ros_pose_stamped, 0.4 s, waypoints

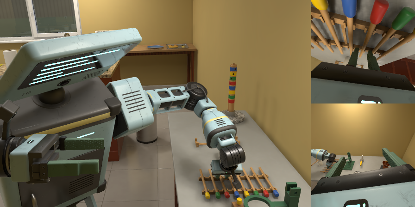R 453 -39 487, 51 85 -7, 85 -49 19, 110. L 236 590 41, -46 34 -82, -60 -80 1, 27. Base. Camera 858 -205 732, -75 56 -34, 61 79 -3
right_pose: {position: {x: 0.4528, y: -0.0393, z: 0.4868}, orientation: {x: -0.599, y: -0.420, z: -0.624, w: 0.276}}
right_gripper: {position: 0.1100}
left_pose: {position: {x: 0.2359, y: 0.5899, z: 0.0409}, orientation: {x: -0.904, y: 0.304, z: 0.288, w: 0.092}}
left_gripper: {position: 0.0267}
base: {forward: 0.0000, left: 0.0000, turn_left: 0.000}

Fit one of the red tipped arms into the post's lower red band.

right_pose: {position: {x: 0.4531, y: -0.0393, z: 0.4867}, orientation: {x: -0.598, y: -0.420, z: -0.624, w: 0.276}}
left_pose: {position: {x: 0.2351, y: 0.5915, z: 0.0206}, orientation: {x: -0.904, y: 0.304, z: 0.287, w: 0.092}}
base: {forward: 0.0000, left: 0.0002, turn_left: 0.000}
